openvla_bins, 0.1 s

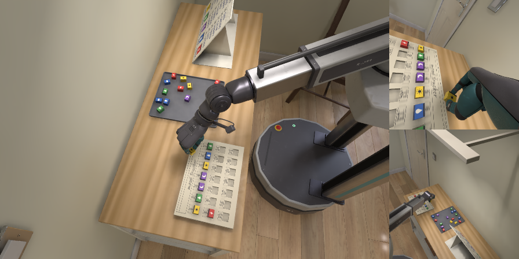R -12 71 855, -1 48 88, -80 52 -30, 0, tips 15 33 121, 16 63 122, 7 32 70, -8 28 64, -17 30 56. Base. Camera 855, 1 -49 -87

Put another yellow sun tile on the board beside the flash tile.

133 138 122 128 135 140 0 128 128 128 128 128 128 128 128 128 128 128 128 128 128 128 128 128 128
